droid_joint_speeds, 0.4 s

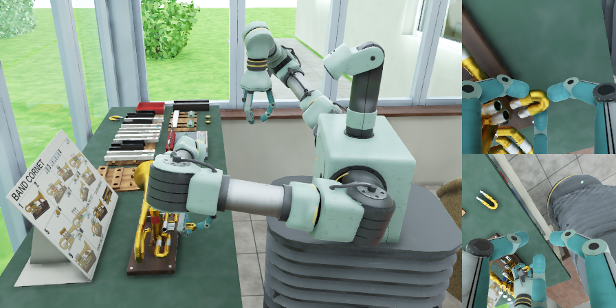R joints 127 60 -78 128 -103 143 73, 280 -278 317, 0 0 -100, -63 78 0, 31, tips 0 -24 147, 21 12 147, -20 12 147. L joints 100 10 -104 101 -109 91 -103, 436 -23 65, 0 0 -100, -97 -24 0, 29, tips 0 20 130, 21 -10 131, -22 -10 131. Torso joints 263. Base. Camera 224 880 735, 10 -90 -43, -99 -11 0

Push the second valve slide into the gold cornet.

[0.00, 0.00, 0.00, 0.00, 0.00, 0.00, 0.00, 0.77, 0.000, 0.000, 0.000, 0.000, 0.000, 0.000, 0.000, 0.000, 0.000, -0.01, -0.02, -0.01, -0.06, 0.01, -0.01, -0.08, 0.90, 0.000, 0.000, 0.000, 0.000, 0.000, 0.000, 0.000, 0.000, 0.000, 0.000, 0.000, 0.000, 0.000]
